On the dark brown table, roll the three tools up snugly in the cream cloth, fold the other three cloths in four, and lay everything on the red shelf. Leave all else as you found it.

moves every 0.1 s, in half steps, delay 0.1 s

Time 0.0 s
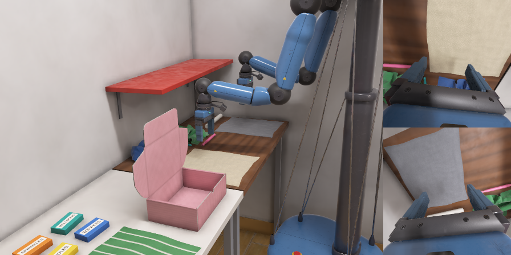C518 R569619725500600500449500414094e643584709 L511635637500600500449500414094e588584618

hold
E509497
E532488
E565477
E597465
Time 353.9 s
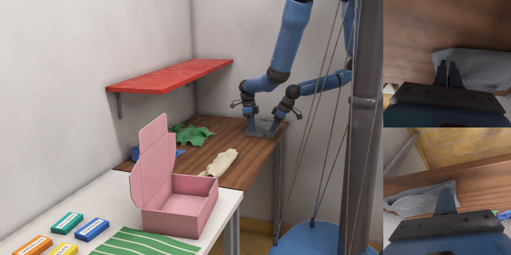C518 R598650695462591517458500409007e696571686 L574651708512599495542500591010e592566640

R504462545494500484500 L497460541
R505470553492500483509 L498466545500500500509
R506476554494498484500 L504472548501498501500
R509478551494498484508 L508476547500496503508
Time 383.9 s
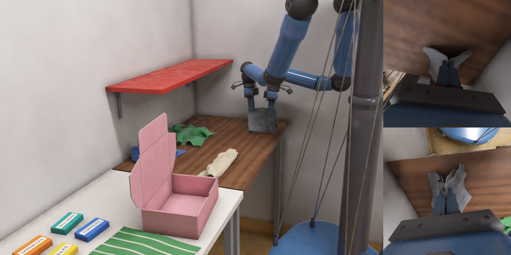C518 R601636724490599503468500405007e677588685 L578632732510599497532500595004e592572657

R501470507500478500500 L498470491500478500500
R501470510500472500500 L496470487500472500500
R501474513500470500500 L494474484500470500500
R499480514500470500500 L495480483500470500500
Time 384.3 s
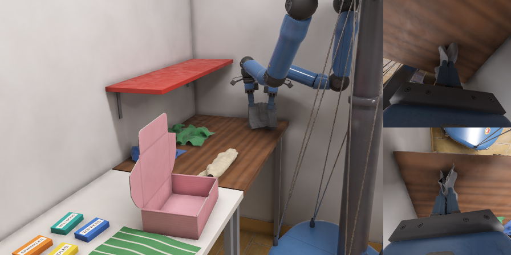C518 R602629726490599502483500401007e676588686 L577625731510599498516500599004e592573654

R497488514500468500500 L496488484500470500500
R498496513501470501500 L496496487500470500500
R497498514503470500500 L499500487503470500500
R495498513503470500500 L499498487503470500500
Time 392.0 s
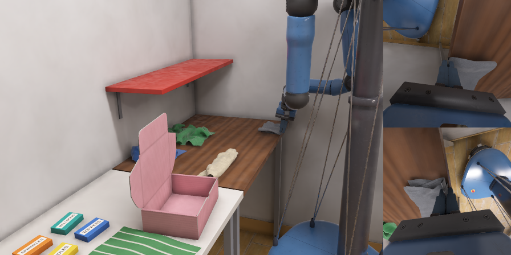C518 R620655726480598498589518459013e690586673 L613655702489598516411483541008e606588614

R509492498 L506492497
R504490499500500500512 L506490497500500500518
R501486499 L503488497
R501482499 L500482500
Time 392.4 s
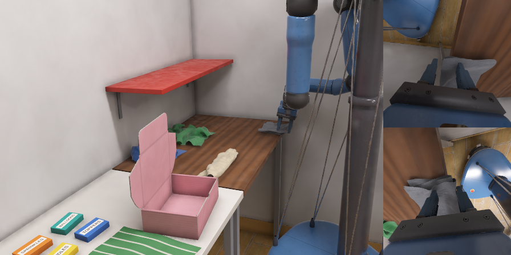C518 R622654725480598498589518459047e691586672 L615654701488598516411483541047e606588613

R500474500 L499472501
R499466501 L499466501
R496458501 L496460501
R491456502 L494456503
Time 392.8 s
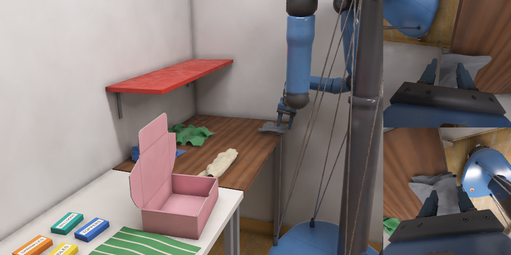C518 R622648725480598498589518459047e692586672 L614648701489598517411483541047e606588613

R490460504 L493460504
R493468504 L491468505
R496482501 L494480503
R499494501
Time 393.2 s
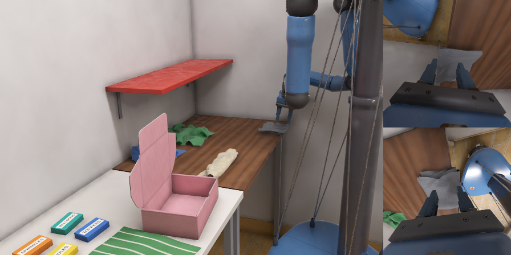C518 R620639726480598498589517459047e690586673 L613639702489598517411483541047e606588613

hold
hold
B500500501
B501500510
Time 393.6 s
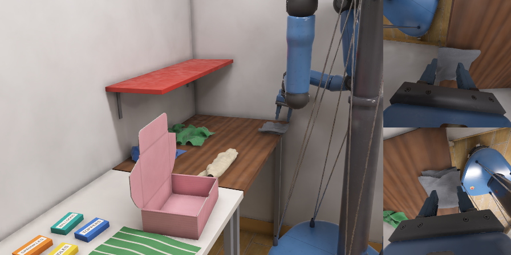C518 R620639726480598498589517459047e690587673 L613638702488598516411483541047e606588614

B501501526
B502501543
B503502555
B504502561
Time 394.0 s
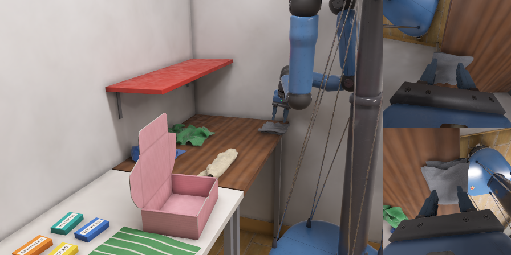C518 R611639723480598496593518468047e687587676 L606638698487598515407482532047e607588610

B503502561
B503501556
B502501545
B501501530
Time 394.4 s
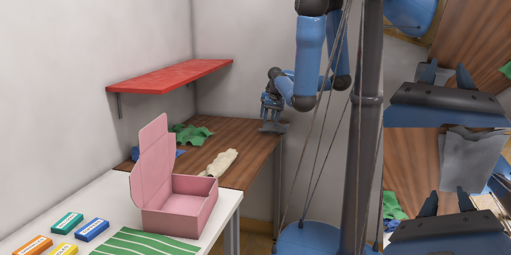C518 R592639712481598492598517486047e674587682 L592639687484598513402483514047e610588600

B500500513
hold
hold
hold
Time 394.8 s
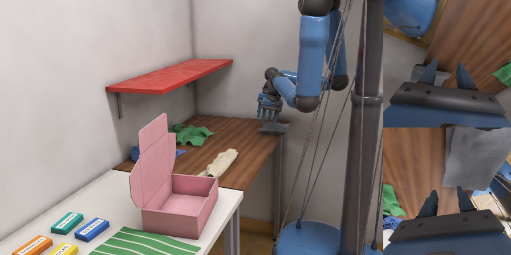C518 R590639711482598492598517489047e673587682 L591638686484598512402483512047e611588600

hold
hold
R494496496500502500500 L493498494500502500500
R489494494502504499500 L482494489
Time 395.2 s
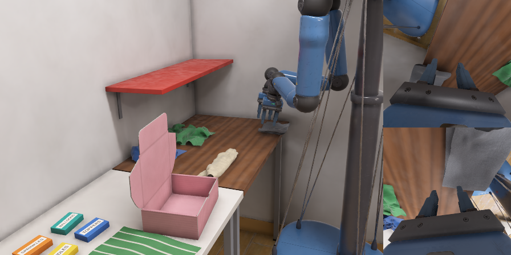C518 R590639711482598492598517488047e673587682 L590638686484598512402483512047e611588600

R480490489502506499500 L467490480497506499500
R471486485502510499500 L452486472496510500500
R463482482503512497500 L439482462496510500500
R458480480503514497500 L430480457496512500500
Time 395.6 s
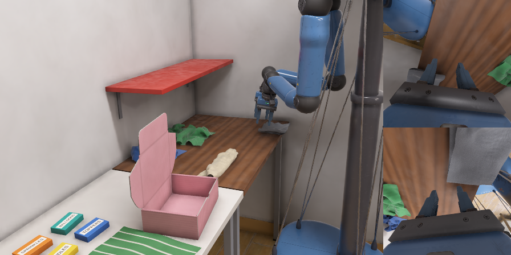C518 R584636708482598495597516482047e669587686 L580635679485598511403483519047e611588597

R457478478505514497500 L427480456496512500500
R457478478505514497500 L429480456494512501500
R457478478503514497500 L430480457495512503500
R457480478504514498500 L430480457496512502500
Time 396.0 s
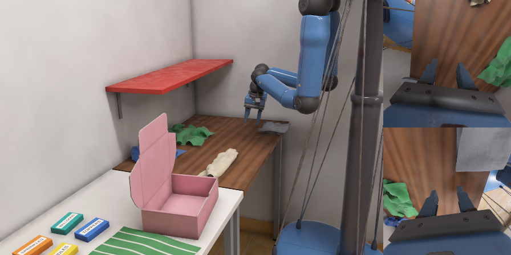C518 R575631704484599500595515473047e663588689 L566631671486599509405484527047e610588596

R457480478504514498500 L428478458496514500500
R457478478503514497500 L430478457494512501500
R460480481503512497500 L436482461494510501500
R467484485502510499500 L446484468496510500500
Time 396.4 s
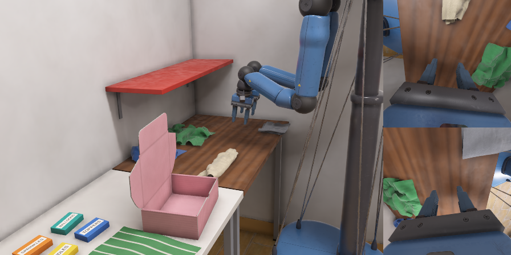C518 R566627699486599504592514463047e652588690 L550627661487599507408486537047e608588597

R477488488502508499500 L461488478498508501500
R488492492 L478492486
R497496497500502500500 L490496493
L497498499498500501500
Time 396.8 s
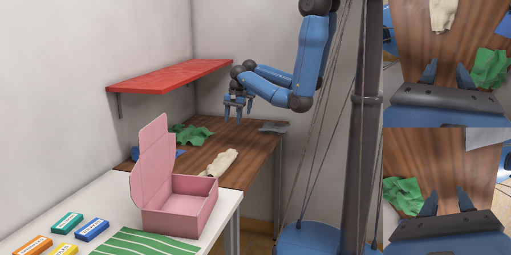C518 R561625697488599506590514459047e646587690 L543625657488599507410486541047e605588599

hold
hold
R500502500 L500502500
R500508500e500508500 L500510500e502508499
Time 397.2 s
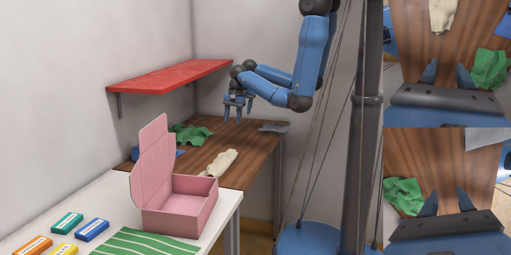C518 R561625697487599506590514458047e646587690 L543625657488599506410486541047e605588599

R500522500e500524500 L502522499e502524499
R500538500e500538500 L502536499e502538499
R500548500e502542499 L500548500e502542499
R500550500e503542501 L500550500e502542499
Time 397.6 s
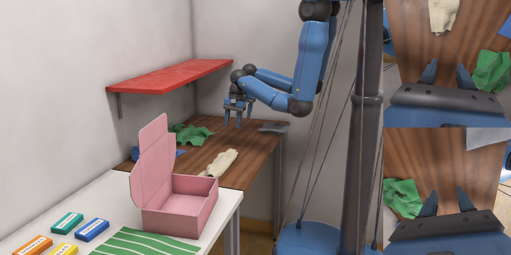C518 R561631697487599506590514459047e646592690 L543631657487599506410486541047e605592599

R500546500e502542499 L500546500e502542499
R500540500e500542500 L500542500e500542500
R500540500e500542500 L500540500e500542500
R500540500e500542500 L500540500e500542500
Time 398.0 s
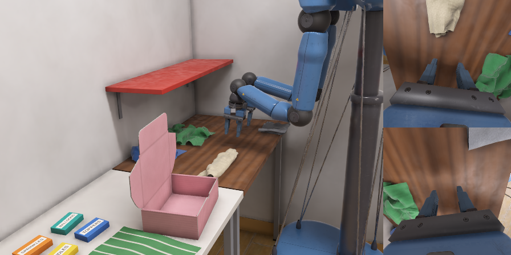C518 R561642697487599506590514459047e646602690 L543642657488599506410486541047e605602599

R500536500e500542500 L500536500e500542500
R500526500e497540499 L500524500e498540501
L500510500
hold
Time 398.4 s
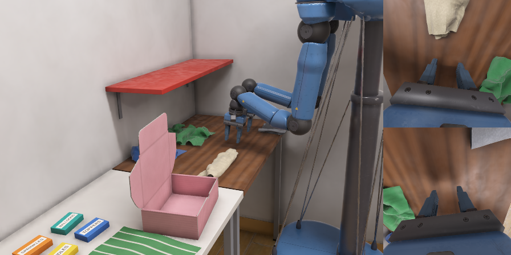C518 R561649697488599506590514459047e645612690 L543649657488599506410486541047e605612599

hold
R502502499
hold
hold
R495502503 L495502503
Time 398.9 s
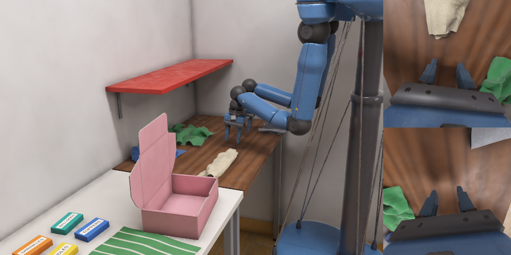C518 R561648697487599506590514459047e646611690 L543649657487599506410486541047e605611599

R485502507 L487502506
R473502513 L473502513
R462504518 L459504517
R454506523 L452506520
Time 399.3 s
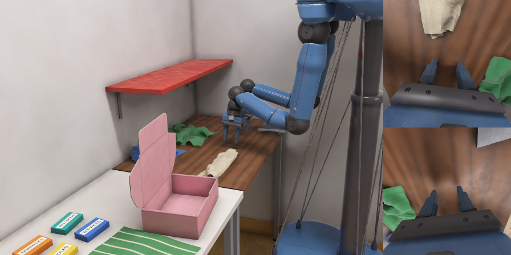C518 R557649699487599506590514459047e640610691 L538649659488599506410486541047e601611603

R447506524 L447504524
R444504526 L444504526
R444504526 L445504523
R445504525499500498500 L446504522499500498500
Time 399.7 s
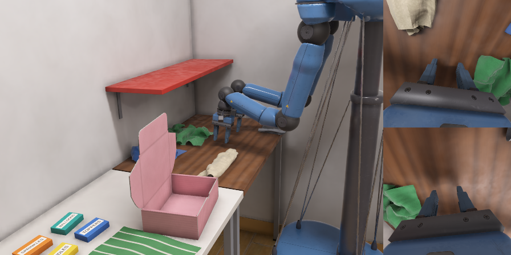C518 R547650703488599506590513458047e632608692 L528650663488599506410487541047e594609608

R447502524498500496500 L447504524498500496500
R447502524497500495500 L447504524497500495500
R446504522497500493500 L447502524497500495500
R445502523497500493500 L447502524497500493500
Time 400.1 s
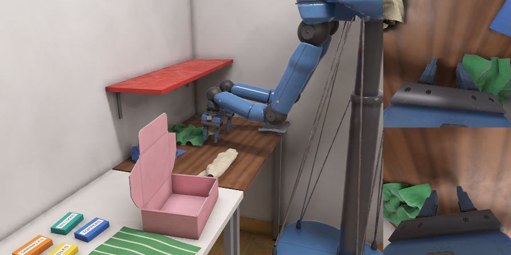C518 R533651710492600504590509458047e615601696 L514651669491600504410491542047e580602618

R446502522497500495500 L450502525497500493500
R453502522497500495500 L455502523497500495500
R460500518497500495500 L462500518497500495500
R473498513498500496500 L475498512
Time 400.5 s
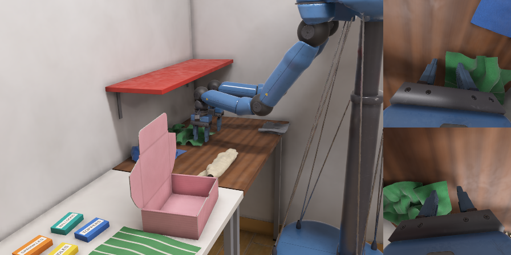C518 R522652714497600502591503458047e601592700 L504652674497600501409497542047e568593626

R483498506 L485498507499500498500
L495500503
R500498500
hold
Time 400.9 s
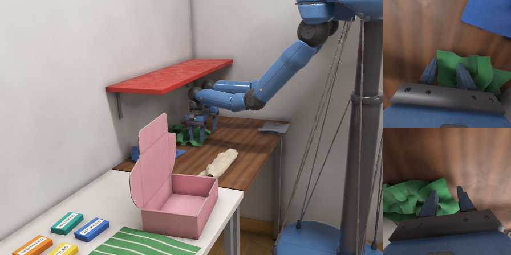C518 R518652716498600501591502458047e598589701 L501652676499600501409498542047e566591627

R500500500
L500500500
R498500501501498502500 L500500500501500502500
R496500502503498505500 L499500498503500505497
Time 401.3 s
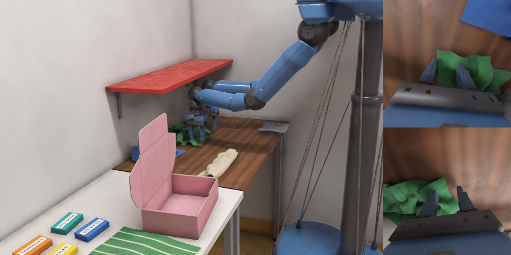C518 R518652716498600501591503459047e598589701 L501652676498600501409498542047e566591627

R494500505502496510500 L499500498504500509500
R490498507504494514497 L497500497506500513500
R489500509507492519500 L497502497507500515500
R488502508509490520500 L497502497508500518500
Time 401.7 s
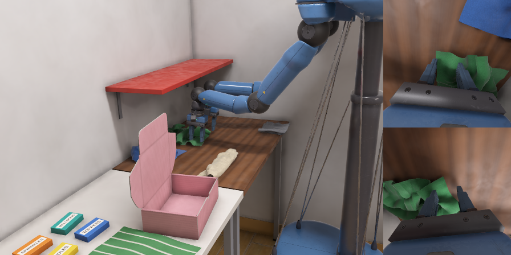C518 R516652717487599504592514463045e602593700 L500653675489599505410488542044e570595624

R488502508509490520500 L497504497508500518500
R489500505507492521500 L497504497508500518500
R492502506507494519500 L497504499507500515500
R494504505505494515500 L497506499505500511500
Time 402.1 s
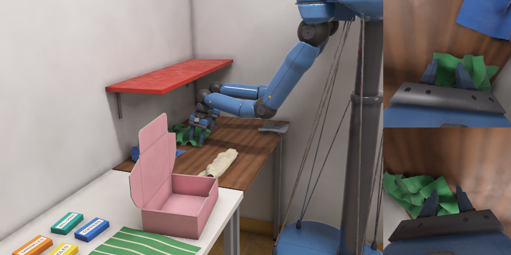C518 R514653719474596509591528469044e607596699 L499653675477597510412475541044e575599620

R495508503504494509500 L497508499504500509500
R495510503503496507500 L499510498503500507500
R496510502501498506500 L498508501503500507500
R498510501500498504500 L498506501503500505500
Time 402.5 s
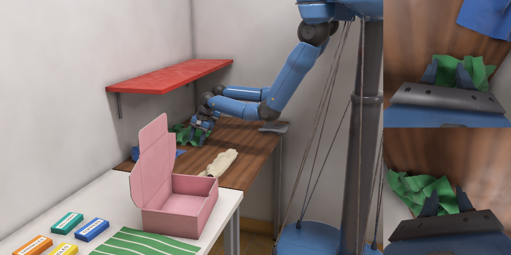C518 R512655719466593510590536474044e611599699 L499655675470595514414467540044e579602618

R500508500502498504500 L500506500
R500504500 L500506500501500502500
hold
R500504500
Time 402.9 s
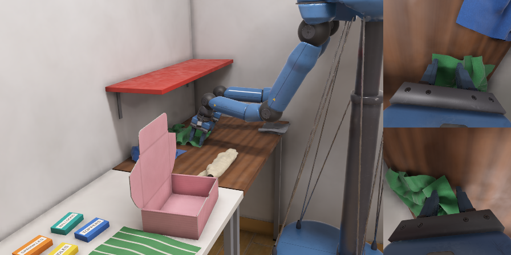C518 R512656719464593510589537475044e612599699 L499655675469594514415466539044e580602617

R504504498 L501506497
R508504498499502498500 L505508496499500498500
R517504499497504495500 L509508491498500496500
R525506497498504492500 L514508487497500495500
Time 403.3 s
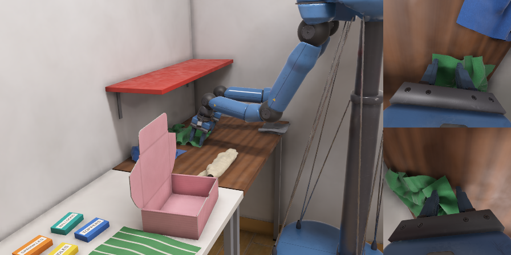C518 R513656719465593510589537474043e612600698 L499655674469594514415466539043e580602617

R531506497498506492500 L515508484497500495500
R533506496497508493500 L517508484497500493500
R536506497496508491500 L518508483497500493500
R536506497498508490500 L519508485497500493500
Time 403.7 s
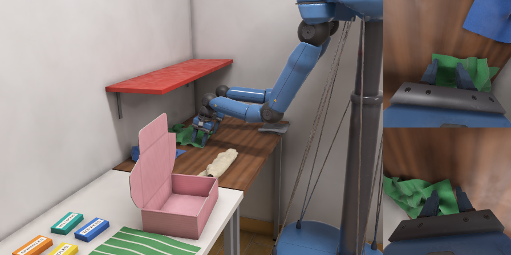C518 R519656719469595510589532469043e615601698 L502656672473596513413470540044e581603616

R534506498498508490500 L517508485497500493500
R534506498498508490500 L517508484497500493500
R534506498496508491500 L517508484497500493500
R531506497496506491500 L517508485496500495500
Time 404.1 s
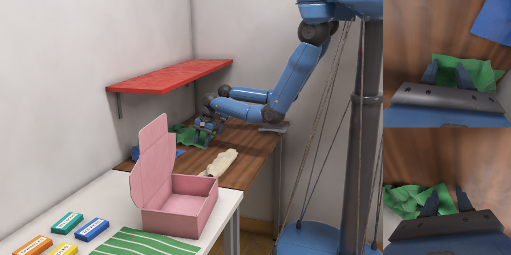C518 R526657718476597510589526463043e618603697 L505656668478597511412475540044e582604614

R528506498497506493500 L515508489496500495500
R523506498499504494500 L513508490
R515504500500502496500
L505506496499500498500
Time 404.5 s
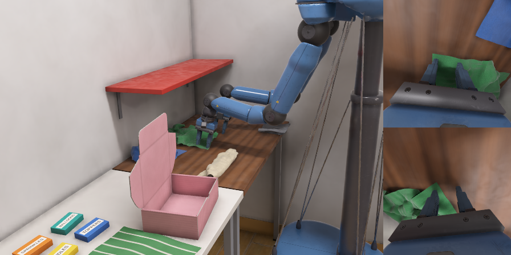C518 R531657717480598509589522460043e621604697 L508656666480598509411478541044e583604614

hold
hold
R503498501500500500500
R503492501501498502500
R498482501503496505500
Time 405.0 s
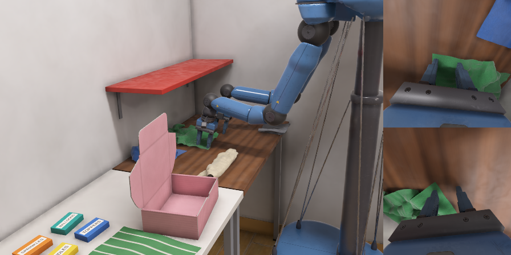C518 R532657717480598509589521459044e621604697 L508657666481598509411479541044e583605613

R496474500504494509500
R489478501504488514500
R484488503504482514500 L502506499
R475494507504480514500
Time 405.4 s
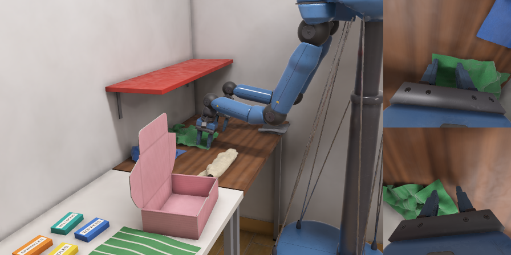C518 R530652718472595510590530467044e625606696 L508656666481598509411479541044e583605613

R466494511504478514500
R464496512504476514500
R467496509503478512500
R477498506502482510500
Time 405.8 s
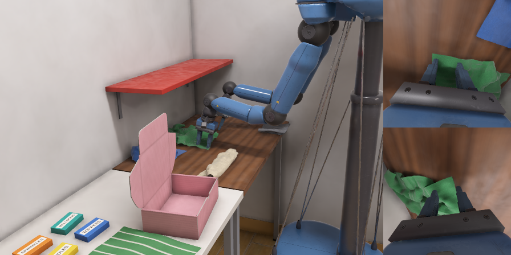C518 R524651720462592507590539482044e624605698 L508657666481598509411479541044e583605613

R486500504502486508500
R492504502500490504500
R494508501501494502500
R496510500500496500500
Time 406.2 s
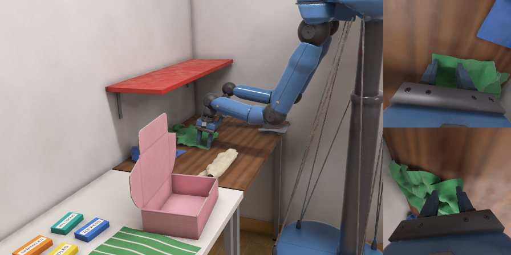C518 R520652721456590503590544493044e623605699 L508657666481598509411479541044e583605613

R497514499500496500500
R498514501
R498514501500498500500
R500512500
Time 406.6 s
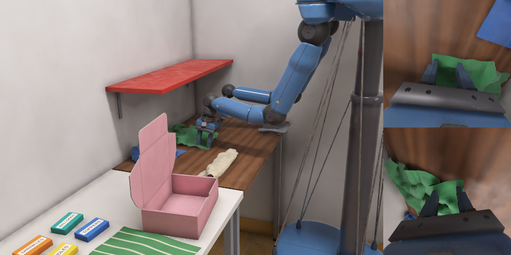C518 R520654721456590503590544495044e623605699 L508657666481598509411479541044e583605613

R500510500
hold
hold
R502510499499502498500
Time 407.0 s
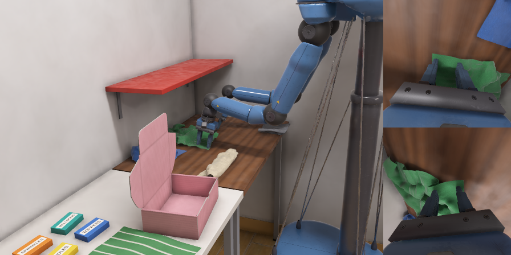C518 R519655721456590502590544496043e622604699 L508656666481598509411479541044e583604613

R506510499500504496500
R513510499499508494500
R518512501498514492500
R520512500499516487500
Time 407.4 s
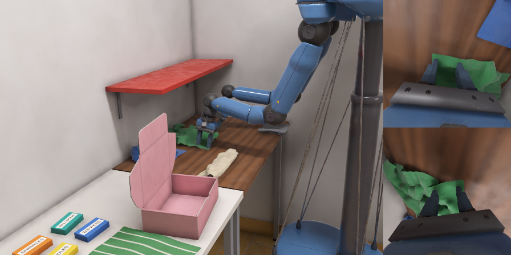C518 R520655721458591504590542493043e622605699 L508657666481598509411479541044e583605613

R523512498498518486500
R524512500497518488500
R524512500497518488500
R526512499496518486500
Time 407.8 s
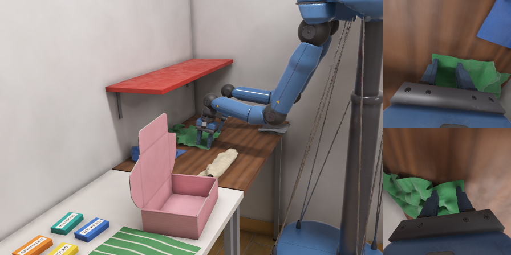C518 R524655721466594507592535480043e622604698 L508657666481598509411479541044e583605613

R526512499496518486500
R525512502497518488500
R522512501498518490500
R520512500496514491500
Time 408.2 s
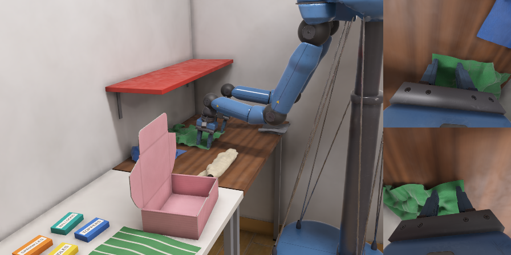C518 R529656721475596509591526467043e622604698 L508657666481598509411479541044e583605613

R517510499496510491500
R512510501
hold
hold
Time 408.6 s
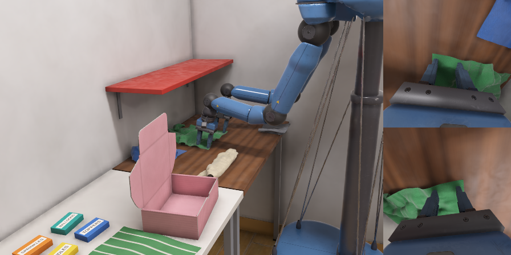C518 R532657721481598508589521460043e621604698 L508657666481598509411479541044e583605613

R503512501497502493500 L500508500497500493500
R503512501493502485500 L498512501493500485500
R502514499492500482500 L498512501492500484500
R500514500492500484500 L500512500492500484500
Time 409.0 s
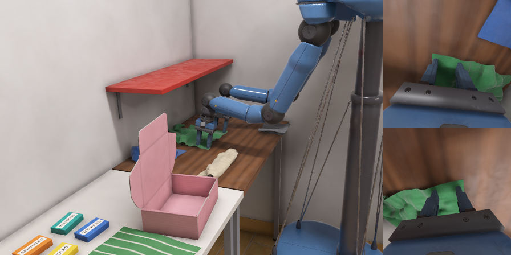C518 R532657721487599505590514459043e616601700 L508657666488599506410486541044e579602616

R502512499495500485500 L500510500493500485500
R502512499495500489500 L500510500495500489500
R502512499496500491500 L500510500496500491500
R503512501497500493500 L500510500497500493500
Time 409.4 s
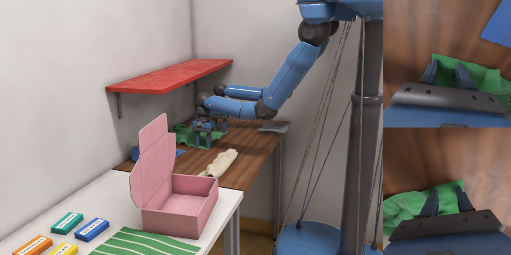C518 R532658721497600501591504458044e612599701 L508658666497600502409496542044e575600619

L500510500
hold
R502510499500500500495 L500510500500500500494
hold
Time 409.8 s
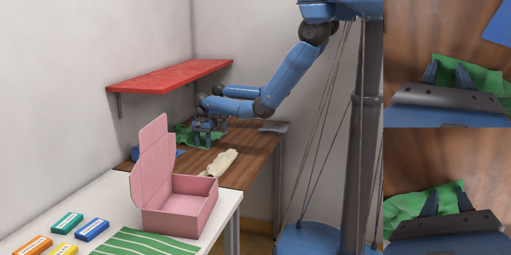C518 R532658721500600500591500458044e610598702 L508658666500600500409500542044e573598620

hold
hold
hold
hold
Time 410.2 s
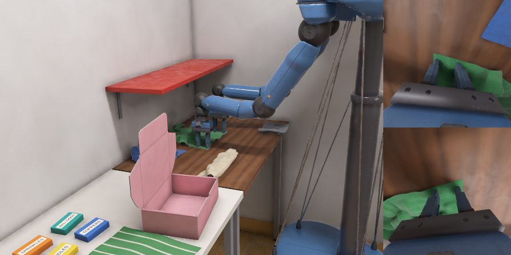C518 R532658721500600500591500458039e610598702 L508658666500600500409500542039e573598620

R500510500500500500494 L500510500500500500494
hold
hold
L498510501
R500510500500500500494 L498510501500500500495
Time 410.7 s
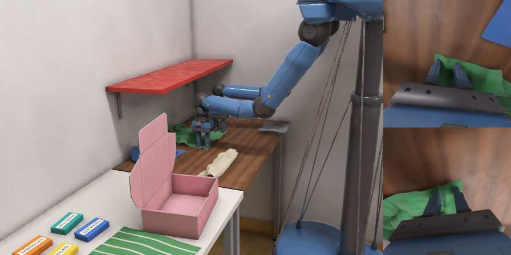C518 R532658721500600500591500459033e610598702 L508658666500600500409500542033e573598620

hold
hold
hold
R500510500500500500495 L500510500500500500494
hold
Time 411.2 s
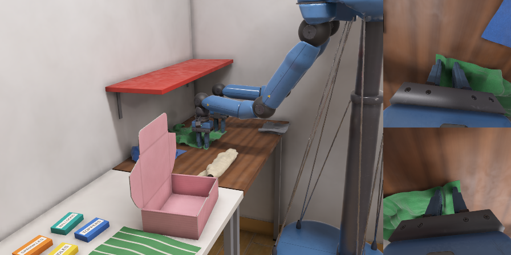C518 R532658721499600500591501459023e610598702 L508658666500600500409500542023e573598620

hold
hold
R500510500499500498494 L498510501499500498494
hold
hold
